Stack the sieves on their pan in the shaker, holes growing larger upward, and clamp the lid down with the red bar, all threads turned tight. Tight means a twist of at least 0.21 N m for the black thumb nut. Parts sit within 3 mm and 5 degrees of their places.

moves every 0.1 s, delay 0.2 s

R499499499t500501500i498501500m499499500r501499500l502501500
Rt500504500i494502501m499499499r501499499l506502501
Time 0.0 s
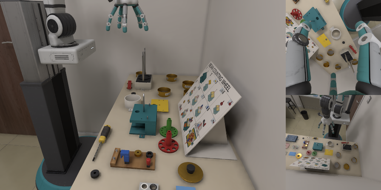C526 R487525473500600500506500600158t500410647i585472647m553572647r447572647l415472647e395436509

Rt500527507i482506505m499499499r501499499l518506505
R500500500t500530507i482506505m499498500r501498500l518506505
Rt500530505i482506504m497496500r503496500l518506504
Rt500530501i482506502m497495501r503495501l518506502
Rt500523499i485505501l515505501
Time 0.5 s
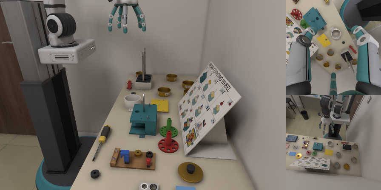C526 R487525473500600500506500600139t500440653i567478652m551570646r449570646l433478652e395436509

Rt500518498i488504500l512504500
Rt500511497i491503499l509503499
Rt500509496i494502499l506502499
Rt500509495i495502498l505502498
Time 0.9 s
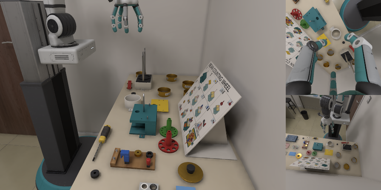C526 R487525473500600500506500600117t500465652i551483652m549566647r451566647l449483652e395436509

Ri495502498l505502498
Ri495502498l505502498
Ri495501498l505501498
Ri495501498l505501498
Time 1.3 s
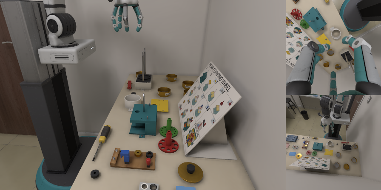C526 R487525473500600500506500600111t500474647i544486650m549566647r451566647l456486650e395436509

Ri495501498l505501498
R498499499i497501498l503501498
hold
hold
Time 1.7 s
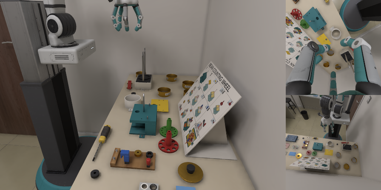C526 R486525473500600500506500600111t500474647i539487647m549566647r451566647l461487647e395436509

hold
R506506505500502500500
R513513513500505500500
R521520520500508500500
R526525525500510500500
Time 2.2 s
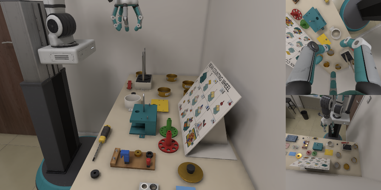C526 R488527475500600500509500600111t500474647i539487647m549566647r451566647l461487647e398436509

R529528528500512499500
R529528529500514499500
R529528529501516499500
R529529529501516499500
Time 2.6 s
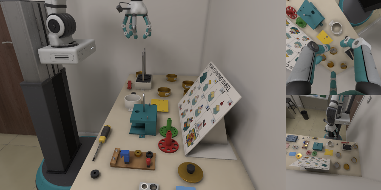C526 R500538487500600499525501597111t500474647i539487647m549566647r451566647l461487647e410437506

R529529529500517499500
R529528529500518500500
R529528529501518499500
R529529529501518499500
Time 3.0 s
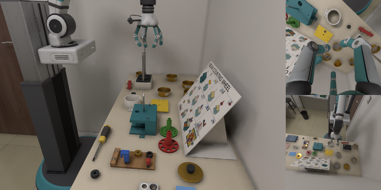C526 R514551500499600499549501587111t500474647i539487647m549566647r451566647l461487647e426442507

R529528529500518499500
R529528529500519499500
R528528529501519499500
R529528529501518499500
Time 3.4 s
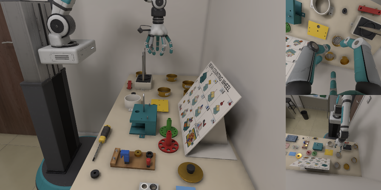C526 R527565514499600499572501570111t500474647i539487647m549566647r451566647l461487647e443450511

R529528529500518499500
R529528528500518499500
R529528528501517499500
R528528529501516499500
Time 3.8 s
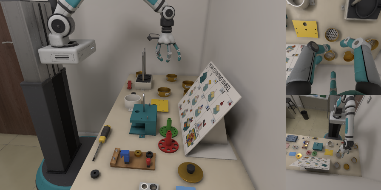C526 R541578527499600499589501547111t500474647i539487647m549566647r451566647l461487647e457462517

R528528529500515499500
R529528528500514499500
R528527527501513499500
R526525525501511499500
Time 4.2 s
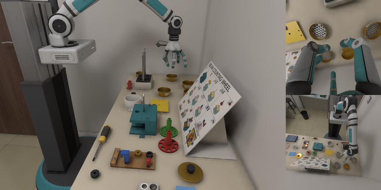C526 R554591541500600499597501524111t500474647i539487647m549566647r451566647l461487647e470478525

R520519520501508499500
R514513513500505499500
R506505506
hold
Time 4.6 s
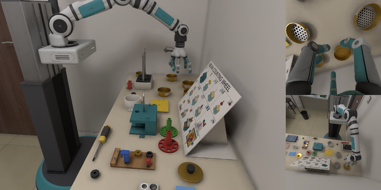C526 R564602551500600500600500509111t500474647i539487647m549566647r451566647l461487647e476494529

R499498499501500500500
hold
hold
B501500500
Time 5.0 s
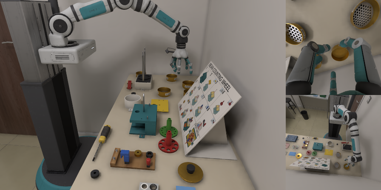C526 R566602552500600500600500507111t500474647i539487647m549566647r451566647l461487647e477495529

B507499500
B517498500
B524497500
B524498500
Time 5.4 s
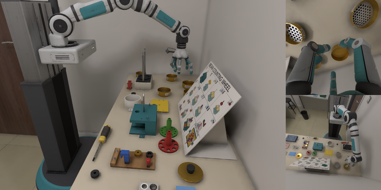C526 R568602552500600500600500508111t500474647i539487647m549566647r451566647l461487647e480495529

B517498500
hold
hold
hold
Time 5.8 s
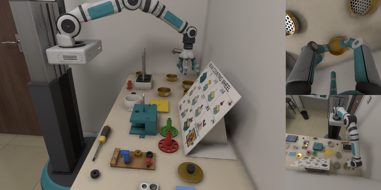C526 R577603550499600500600501508111t500474647i539487647m549566647r451566647l461487647e487494527

hold
hold
hold
hold
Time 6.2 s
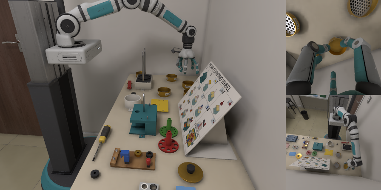C526 R576603550500600500600500508111t500474647i539487647m549566647r451566647l461487647e487495528

hold
R498511499
R497524498
R497534498
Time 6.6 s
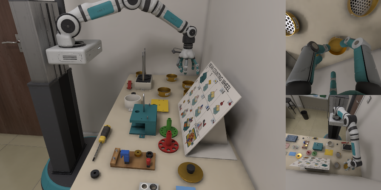C526 R576603550500600500600500508111t500474647i539487647m549566647r451566647l461487647e488496528

R497537499
R498535499
R498528499
R499520499
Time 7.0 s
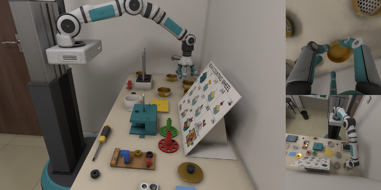C526 R575619550499600500600501508111t500474647i539487647m549566647r451566647l461487647e490505528

R499513499
R499506499
hold
hold
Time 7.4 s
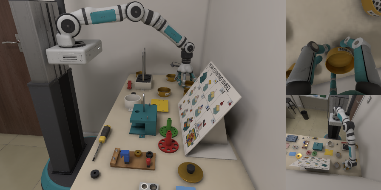C526 R575628550499600500600501508111t500474647i539487647m549566647r451566647l461487647e491511528

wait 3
R498498499
hold
R499498500
hold
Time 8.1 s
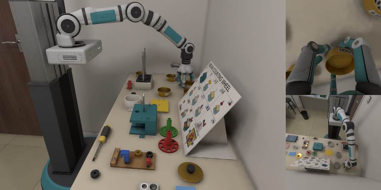C526 R575627550500600500600500508111t500474647i539487647m549566647r451566647l461487647e491510528

hold
Rt500510500i491503500m496495500r504495500l509503500
Rt500512499i492503501l508503501
Rt500511499i492503501m496495500r504495500l508503501
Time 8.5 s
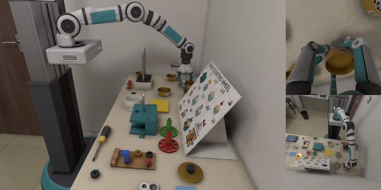C526 R575627550500600500600500508109t500475647i538488647m548565647r452565647l462488647e491510529

Rt500505500i491503500m496495500r504495500l509503500
Rt500502500i491503499m496495499r504495499l509503499
hold
Rt500502499m497497499r503496499
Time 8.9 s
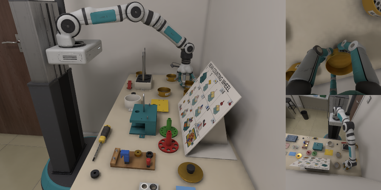C526 R575627550500600500600500508091t500485647i527491647m543559647r457559647l473491647e491510529

R499498499m496495500r504495500
Rt500503499i497501499m495494500r506493500l503501499
Ri496502499m493492501r507492501l504502499
Rt500504499i495503498m492492502r509491502l505503498
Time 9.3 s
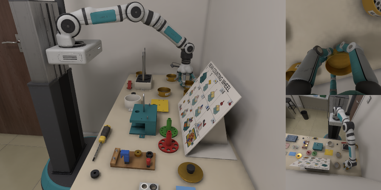C526 R575627550499600500600501508089t500485647i524492647m542557646r458557646l476492647e491510528

Rt500504498m491491502r510490502l505503498
R499497499
R499488499
R499476499
R498463499
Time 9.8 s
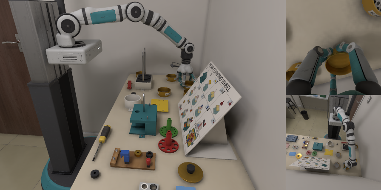C526 R575627550499600500600501508088t500485647i524492647m542556647r458557647l476492647e491509528

R497454499500501500500
R494449500500502500500
R491448501500502500500
R487448501500502500500
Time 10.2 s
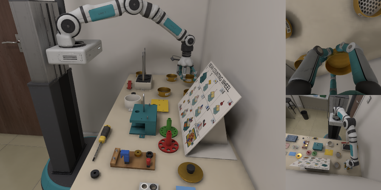C526 R574610550500600500600500507088t500485647i524492647m542556647r458557647l476492647e487495528

R483449502500502500500
R478452503500502500500
R473455503500503500500
R469458503500503501500
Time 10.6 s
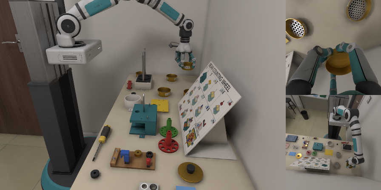C526 R568587551500600500600500503088t500485647i524492647m542556647r458557647l476492647e478477527

R465461504500502501500
R460465506500502500500
R457470506500503500500
R454475506500503501500
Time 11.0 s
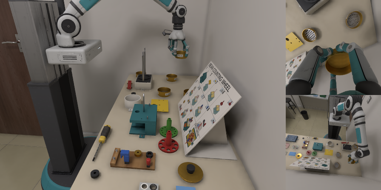C526 R552568553501600500600499499088t500485647i524492647m542556647r458557647l476492647e464460525

R452479506500503501500
R451483507500503500500
R450487507500502500500
R449490507500502501500
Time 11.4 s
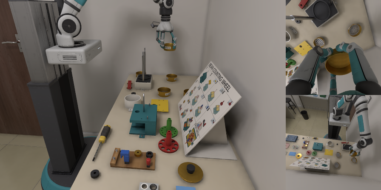C526 R531559557501600500600499494088t500485647i524492647m542556647r458557647l476492647e447448523

R449493507500502501500
R450497507500502501500
R453499506
R463500505500501500500
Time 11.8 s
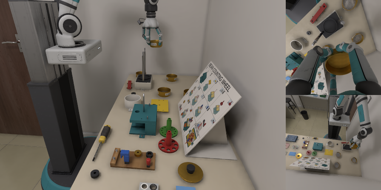C526 R511556560500600500600500492088t500485647i524492647m542556647r458557647l476492647e431441520

R475501503
R487500501
hold
R500499499
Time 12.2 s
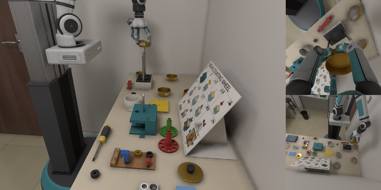C526 R497557562500600500600499490088t500485647i524492647m542556647r458557647l476492647e423439518

hold
hold
hold
R499513500501501500500
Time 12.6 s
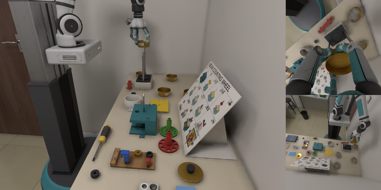C526 R497557562500600500600500491088t500485647i524492647m542556647r458557647l476492647e423439518

R500529501
R500541501
R499547500
R499549499
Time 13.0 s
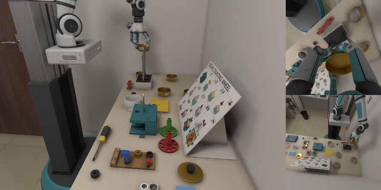C526 R497571563500600500599500490088t500485647i524492647m542556647r458557647l476492647e430441522

R499549498
R499549498
R499548499
R499544499
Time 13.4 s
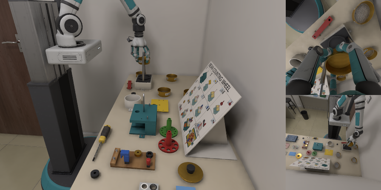C526 R497591562499600500599501490088t500485647i524492647m542556647r458557647l476492647e444448530

R498538499
R499526499
R499515499
R499509499
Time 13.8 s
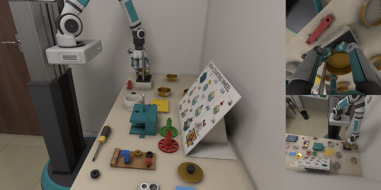C526 R497609562500600500599501490088t500485647i524492647m542556647r458557647l476492647e455457536

R499507499
R499504500
hold
R499499499
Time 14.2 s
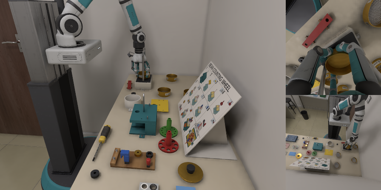C526 R497612562500600500599500490088t500485647i523492647m542556647r458557647l477492647e457459538

hold
Rt500490500i509497500m504506500r496506500l491497500
Rt500490498i507498499m505507500r495507500l493498499
Rt500490498i507498499m505507500r495507500l493498499
Rt500491499i509497499m505507499r495507499l491497499
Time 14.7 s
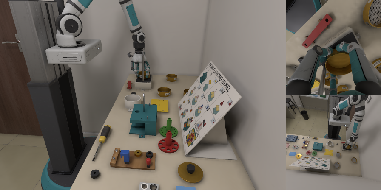C526 R497612562500600500599500490101t500478646i529490646m545561647r455561647l471490646e457459538

Rt500496501i510497500l490497500
Rt500499502i508498501m501502500r499502500l492498501
Ri504499501l496499501
hold
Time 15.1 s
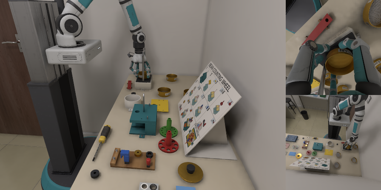C526 R497612562500600500599500490112t500472646i537487646m549566647r451566647l463487646e457459538

hold
hold
R499488499
R499475499
R499462499
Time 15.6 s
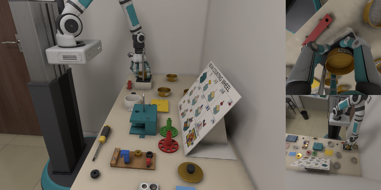C526 R497609562500600500599500490111t500473647i539487647m548566647r452566647l461487647e456458537

R499453499
R499448499
R499446499
R499446499
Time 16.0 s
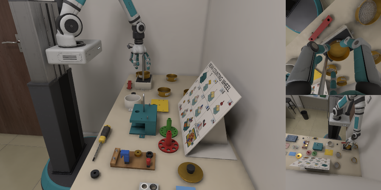C526 R497588562500600501599500490111t500473647i539487647m548566647r452566647l461487647e443448530

R499447500
R499451504
R498456509499498500500
R496465522500497500500
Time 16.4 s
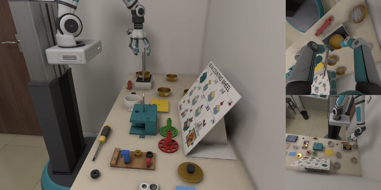C526 R497566564500600500600500490111t500473647i539487647m548566647r452566647l461487647e429440521

R494475536500496501500
R493487545500495501500
R492498550500495500500
R491508550500496500500
